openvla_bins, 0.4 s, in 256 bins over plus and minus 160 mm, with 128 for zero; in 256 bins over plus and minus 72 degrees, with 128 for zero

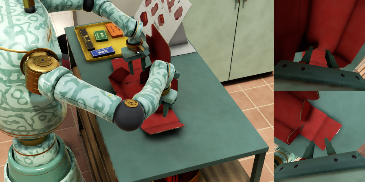R 86 76 1691, 1 67 75, 88 34 -32, 35. L 3 -91 1947, 9 77 63, -94 29 -21, 43. Base. Camera 1228, -2 -78 -63

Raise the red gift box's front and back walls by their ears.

83 89 164 115 81 81 119 128 128 128 128 128 128 100 128 128 128
